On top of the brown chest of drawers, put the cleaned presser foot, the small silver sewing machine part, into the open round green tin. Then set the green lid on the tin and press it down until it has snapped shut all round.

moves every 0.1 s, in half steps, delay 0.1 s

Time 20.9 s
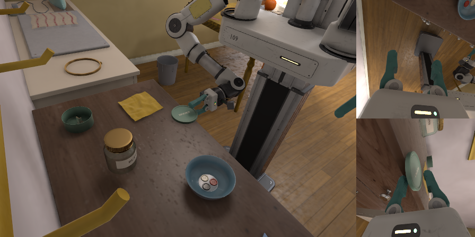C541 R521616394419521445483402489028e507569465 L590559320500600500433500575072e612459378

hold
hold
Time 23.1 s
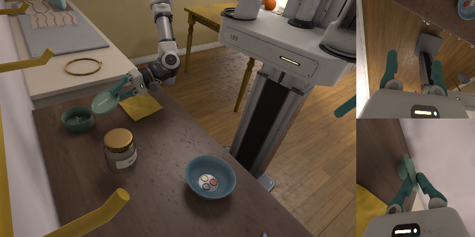C541 R456594379420528447477404484002e493533470 L590559320500600500433500575072e612459378

R410484481502500498500e497492476
R433488486502500498500
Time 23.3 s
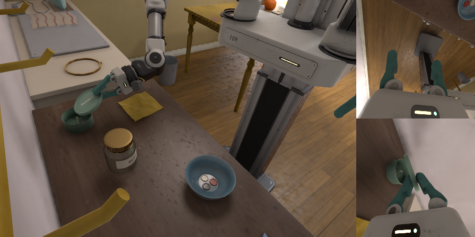C541 R445592376420529447476404484002e492530467 L590559320500600500433500575072e612459378

R458494493502500498500
R481496496
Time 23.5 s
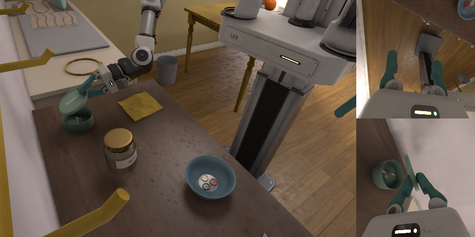C541 R437591374421530447475405483002e492530464 L590559320500600500433500575072e612458377

hold
R502498502
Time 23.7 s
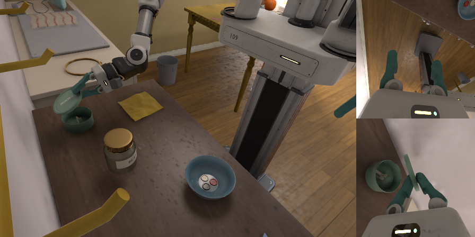C541 R435591373421531447474405483002e492529463 L590560320500600500433500575072e612458377

hold
R502500502
R504516501
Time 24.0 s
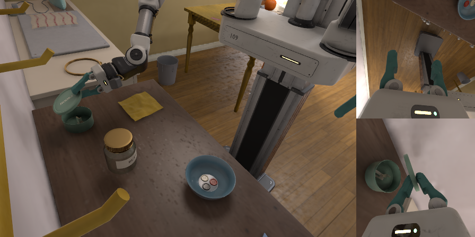C541 R435591373421531447474405483002e492529463 L590559320500600500433500575072e612458377

R507532503
R507538503
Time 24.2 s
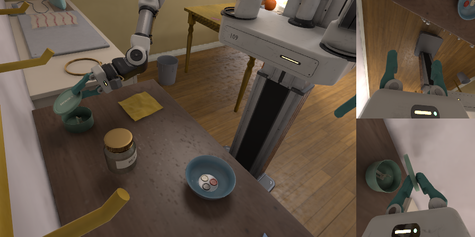C541 R435592373421531447474405483002e492530463 L590559320500600500433500575072e612458377

R507538503e503532495
R507528503
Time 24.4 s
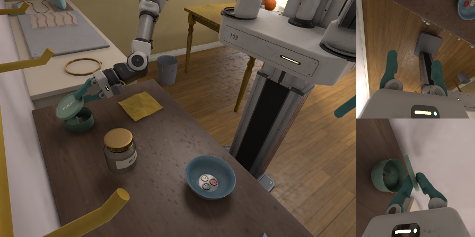C541 R435596374421531447474405483002e492533462 L590559320500600500433500575072e612458377

R507518505
R512512508
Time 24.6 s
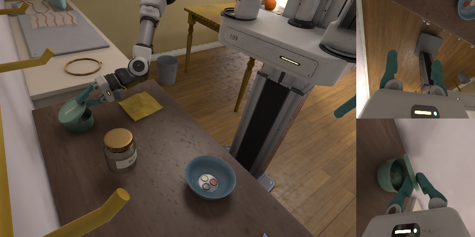C541 R436600374421531447474405483002e492536462 L590560320500600500433500575072e612459378

R514510509
R512510508
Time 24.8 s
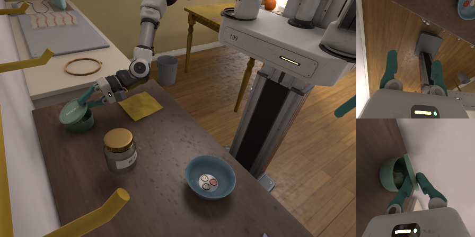C541 R437601374421530447475405483002e492537462 L590559320500600500433500575072e612459378

R510508506502500498510
R505506505502500498509
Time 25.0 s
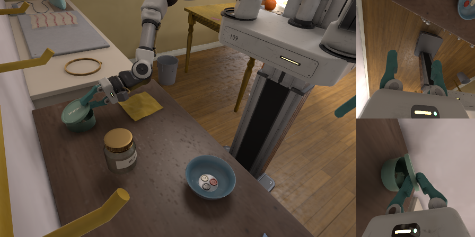C541 R438602375420529447476404484002e493537463 L590559320500600500433500575072e612459378

hold
R502504502
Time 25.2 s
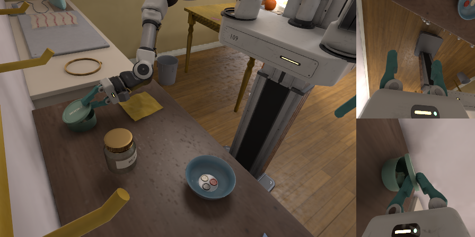C541 R438602375420529447476404484002e493538463 L590559320500600500433500575072e612459378

hold
hold
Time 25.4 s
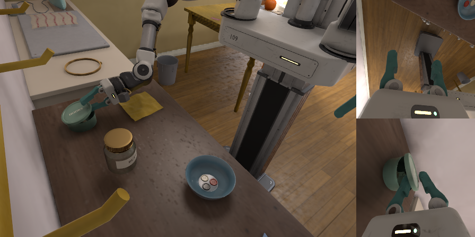C541 R438603375421530447475405483015e493538463 L590560320500600500433500575072e612459378

R502498502
R505500505
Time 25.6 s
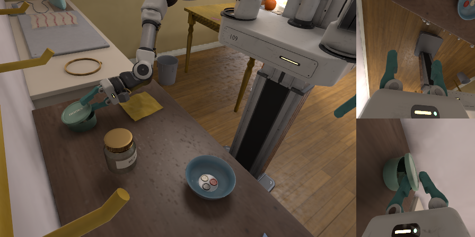C541 R439603375421530447475405483015e493537463 L590559320500600500433500575072e612459378

R512504508
R522504516
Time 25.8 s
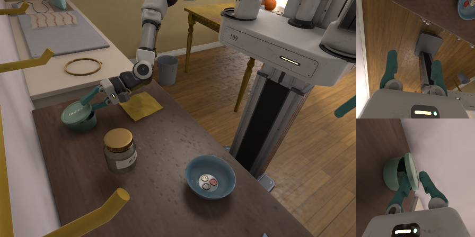C541 R439603376421531447475405483015e493537463 L590559320500600500433500575072e612459378

R531500522e503500524
R532492526e502494530
